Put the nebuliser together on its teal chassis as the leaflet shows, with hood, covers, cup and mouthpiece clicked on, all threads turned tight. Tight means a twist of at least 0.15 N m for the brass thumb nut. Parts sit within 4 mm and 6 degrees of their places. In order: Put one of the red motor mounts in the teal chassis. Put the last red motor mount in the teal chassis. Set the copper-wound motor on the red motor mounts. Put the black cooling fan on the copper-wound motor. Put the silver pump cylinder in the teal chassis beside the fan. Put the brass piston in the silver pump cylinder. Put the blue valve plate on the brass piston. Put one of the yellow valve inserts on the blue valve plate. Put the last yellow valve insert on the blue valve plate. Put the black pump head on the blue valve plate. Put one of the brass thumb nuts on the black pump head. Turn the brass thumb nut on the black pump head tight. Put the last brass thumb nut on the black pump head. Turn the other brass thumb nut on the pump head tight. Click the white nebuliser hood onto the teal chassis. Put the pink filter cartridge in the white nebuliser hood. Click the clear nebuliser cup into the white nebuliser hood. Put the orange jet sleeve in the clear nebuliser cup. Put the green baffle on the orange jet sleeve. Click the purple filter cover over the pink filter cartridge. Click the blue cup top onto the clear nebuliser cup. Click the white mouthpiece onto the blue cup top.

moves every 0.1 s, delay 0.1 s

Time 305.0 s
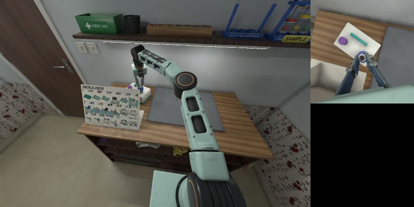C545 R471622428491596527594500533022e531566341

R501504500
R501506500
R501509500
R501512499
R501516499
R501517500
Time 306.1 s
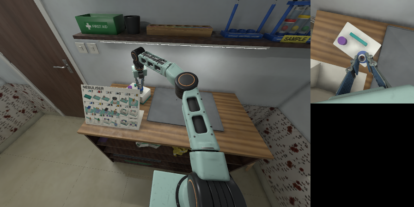C545 R471624429491596528594500533022e532566342

hold
hold
R501501500
R501499500
R501498500
hold
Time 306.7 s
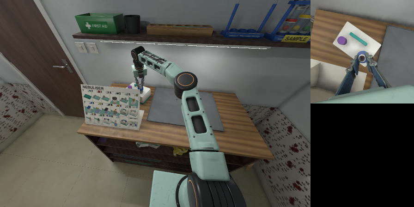C545 R471624428491596526594500533022e531566341

R500497500
hold
hold
R501498500500500500512
hold
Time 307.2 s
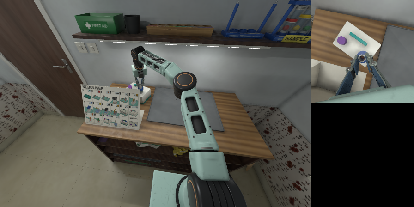C545 R471624428491596526594500533023e531566341

hold
hold
R500496500
R500487500e498498499
R498479499e495495497
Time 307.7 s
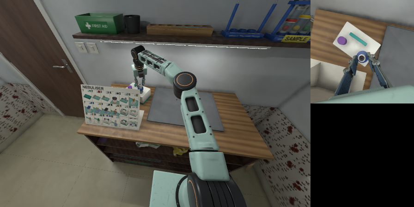C545 R471622428491596526594500533035e530566341

R497477498e492493496
R491475494500500500540
R484473489500500500540
R477471484500500499540
R472472481500500499540
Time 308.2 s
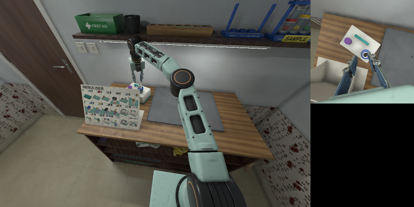C545 R466608424491596526594500533048e523559338

R473477481500500500540
R478484484500500500540
R485491489500500500540
R493497495500500500540
R498500499500500500527
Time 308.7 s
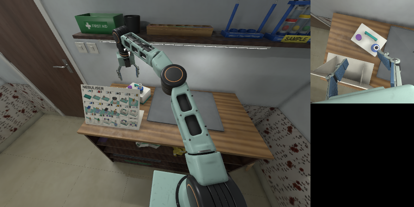C545 R454598416492596526594499533118e516555335

hold
hold
hold
hold
hold
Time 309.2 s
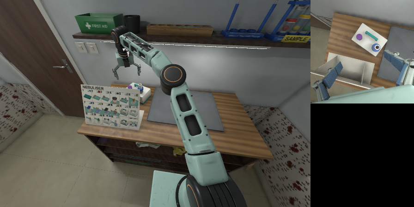C545 R454598416492596526594499533138e516555335

hold
hold
hold
hold
hold
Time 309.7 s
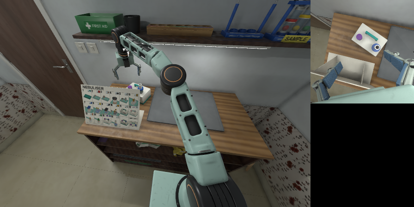C545 R454598416492596526594499533138e516555335

done
